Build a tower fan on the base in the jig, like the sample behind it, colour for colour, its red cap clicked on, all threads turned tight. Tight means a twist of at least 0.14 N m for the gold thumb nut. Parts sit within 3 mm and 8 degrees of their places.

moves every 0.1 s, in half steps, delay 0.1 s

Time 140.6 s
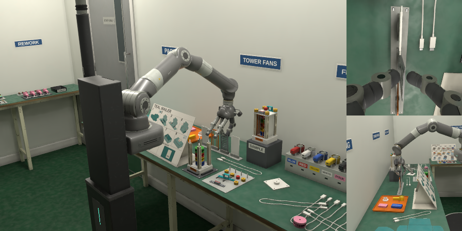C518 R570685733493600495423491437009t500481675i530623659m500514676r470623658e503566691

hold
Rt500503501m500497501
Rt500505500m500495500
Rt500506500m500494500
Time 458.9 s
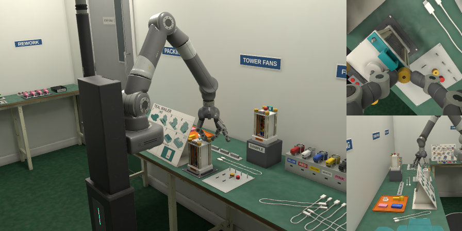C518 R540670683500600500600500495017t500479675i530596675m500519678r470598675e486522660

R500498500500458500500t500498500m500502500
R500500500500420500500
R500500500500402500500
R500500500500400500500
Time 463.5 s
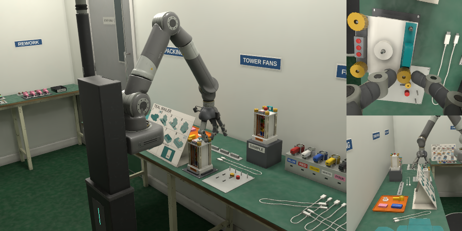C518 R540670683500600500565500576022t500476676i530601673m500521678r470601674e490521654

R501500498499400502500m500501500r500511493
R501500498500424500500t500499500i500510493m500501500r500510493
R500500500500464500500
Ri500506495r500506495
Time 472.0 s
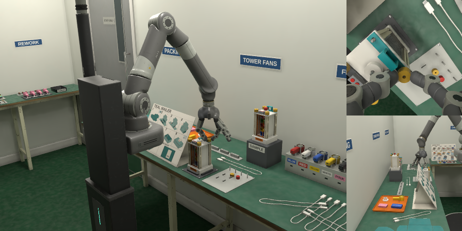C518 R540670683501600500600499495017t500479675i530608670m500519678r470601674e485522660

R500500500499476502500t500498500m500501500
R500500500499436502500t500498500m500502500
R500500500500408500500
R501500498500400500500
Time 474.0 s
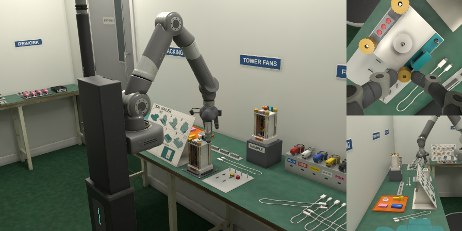C518 R540670683500600500530500595019t500478676i530621661m500520679r470625657e493521650

R498500499500600500500i500492506m500487495r500491507
R500500500500602500500t500509497i500492506m500486495r500492506
R500500500500600500500i500492506r500492506
R500498500500600500500i500492505r500492505
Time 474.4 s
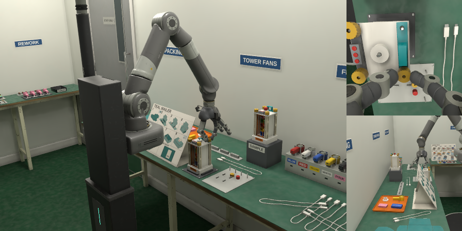C518 R540670682500600500588500547016t500479675i530615665m500518678r470615664e489521656

R500498500500578500500i500492505r500492505
R499500502500536500500i500492505r500492505
Ri500492505r500492505
Rt500509497i500493504r500492504
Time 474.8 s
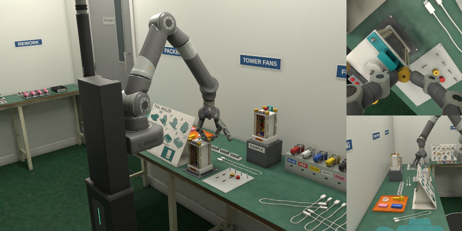C518 R540670683499600500600501494016t500479675i530605671m500518678r470606671e486522660

hold
Rt500505499i500500499m500493498r500500499
R501500498499498497500t500499500i500503498m500499500r500505498
R501500498499476497500t500498500i500504498m500501500
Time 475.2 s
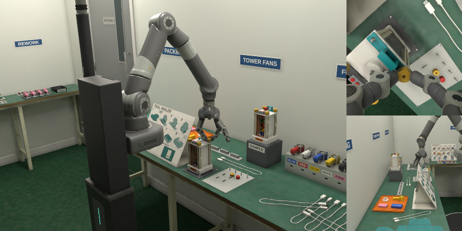C518 R540670683500600500600501495016t500479676i530599675m500518678r470598675e486522660

R500500500500436500500t500497500m500503500
R500500500499408502500e518496479
R500500500500400500500
R500500500500398500500t500500499i500506496m500501500r500506496
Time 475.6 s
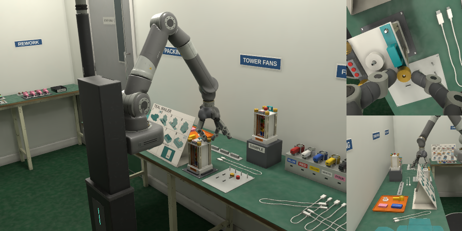C518 R540670682500600500593500536022t500476676i530603673m500521678r470603673e488521657

R501500498500400500500t500500499i500513491m500501500r500512492
R501500498500400500500t500500499i500513491r500512491
R500500500500400500500t500500501i500512491r500512491
R499498502500424500500i500508494r500509493
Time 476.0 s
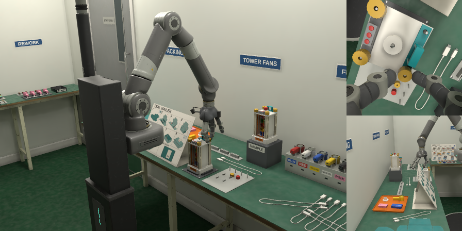C518 R540670682500600500540500592023t500476675i530613666m500522678r470613666e492520651

R500498500500464500500
Ri500504497r500504497
Ri500503497r500503498
Ri500502498
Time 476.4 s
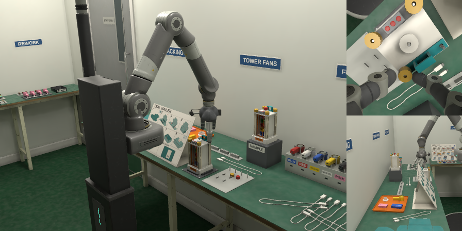C518 R540670682501600500505500600024t500475676i530622660m500522678r470622659e494520648

Rt500502499i500502498m500498499r500501499
R500500500499502502500t500505498i500499501m500494498r500500499
R500502500499516502500t500504500i500501499m500497500r500502498
R500502500500542500500t500501500i500501500m500498500
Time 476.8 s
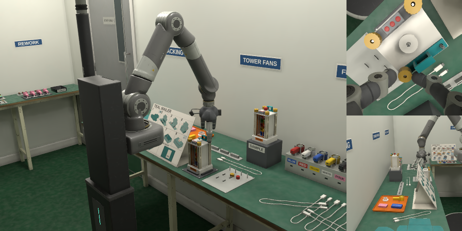C518 R540670683500600500506500600021t500477676i530624658m500521678r470622659e494520648

R500500500500562500500t500503499i500497503m500493498r500502499
R498500499500568500500t500507497i500493506m500487495r500497503
R500500500500568500500t500508497m500486495r500492506
R500500500500566500500t500509497i500492506m500486495r500492506
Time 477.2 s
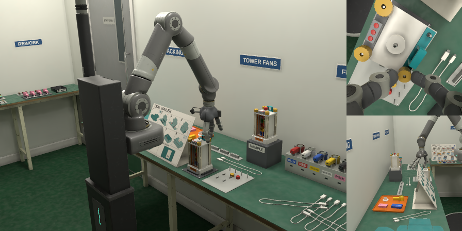C518 R540670683500600500540500592018t500479675i530623659m500520678r470621660e492521651

R500498500500566500500i500492506r500492506
R500498500500566500500i500492506r500492505
R500500500500566500500i500492505r500492505e481502523
R500500500500566500500i500492505r500492505
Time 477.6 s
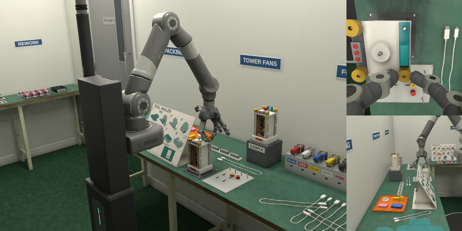C518 R540670683500600500580500559017t500479675i530613666m500519677r470612667e490521655

R500498500501566498500i500492505r500492505
R500498500501566498500i500492504r500493504
R500500500500552500500
R500500500500524500500
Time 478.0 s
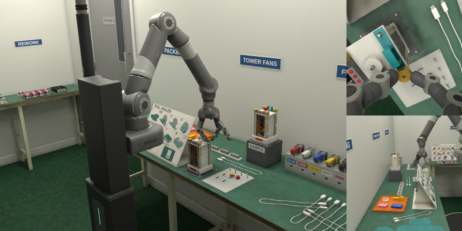C518 R540670682500600501600500505017t500479675i530602673m500519677r470601674e486521660

Rt500507498i500495502m500489496r500498501
Rt500506498m500491497
Rt500507497m500489496
Rt500504499i500501500m500494498
Rt500501500i500503499m500499500r500501500
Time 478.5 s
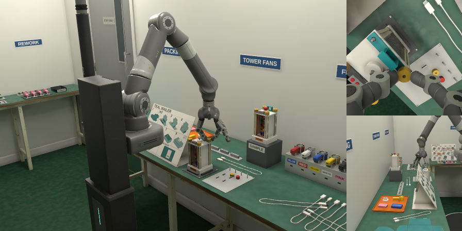C518 R540670682500600501600500495017t500479675i530595676m500519677r470598675e485522661

R502500501500476500500t500499500m500501500
R500500500500436500500t500498500m500502500
R501500498500408500500
R501500498500400500500
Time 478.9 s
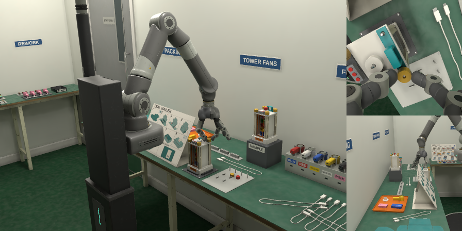C518 R540670683500600501596500527021t500477676i530598675m500521678r470599675e487521659

R500500500500400500500
R500500500500400500500
R500500500500400500500i500506496r500506496
R500500500500400500500
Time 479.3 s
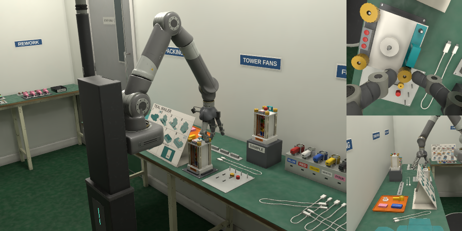C518 R540670683500600500549500587022t500476676i530598675m500522678r470599675e492520652

R500500500500424500500i500505497
R500500500500466500500r500502499
R500500500
hold
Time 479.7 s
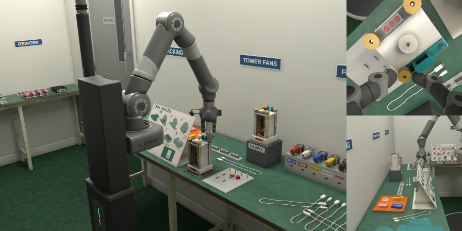C518 R540670683500600500506500600022t500476676i530604671m500522678r470605671e495520648

hold
R500500500500500500500t500504500i500521485m500496500r500519485
hold
Rt500504500m500501500
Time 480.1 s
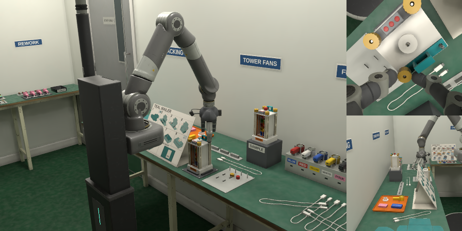C518 R540670683500600500507500600020t500478676i530614665m500521678r470614665e495520648

Rt500503499i500505496m500494498r500505496
Rt500512495i500496504m500480492r500498502
Rt500519491i500493506m500468485r500494505
Rt500521490i500493506m500467483r500492506
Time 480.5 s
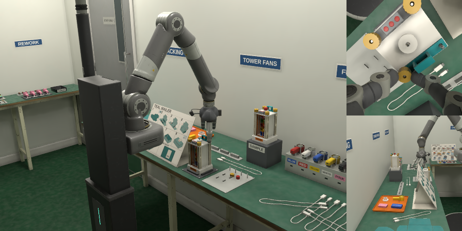C518 R540670683500600500507500600017t500479675i530622659m500519678r470622659e495520648

Rt500521491i500492506m500467484r500492506
R498498499500502500500i500492506r500492506
R498498499500516500500i500492506r500492505
R498498499500530500500i500492505r500492505
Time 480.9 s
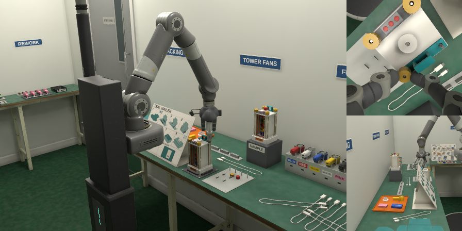C518 R540670683500600500509500600015t500480675i530613667m500519677r470612666e495520648

R497498501499536502500i500492505r500492505
R499500502499538502500i500493504r500492504
R500500500498538499500i500493504r500492504
R500500500498538499500r500493504
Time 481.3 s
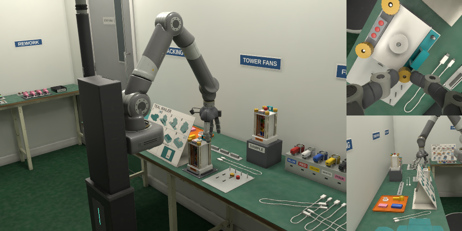C518 R540670683499600500536500593015t500480675i530604672m500518677r470602672e494521650

R500498500500538500500
R500498500500538500500t500521491i500497501r500495503
R500500500501538498500
R499500502501536498500
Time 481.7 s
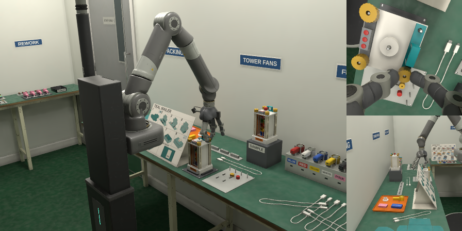C518 R540670682499600500562501579015t500480675i530598675m500518677r470596676e492521652

R499498502500536500500i500497501
R500498500500538500500
R500500500500538500500
R500500500500538500500
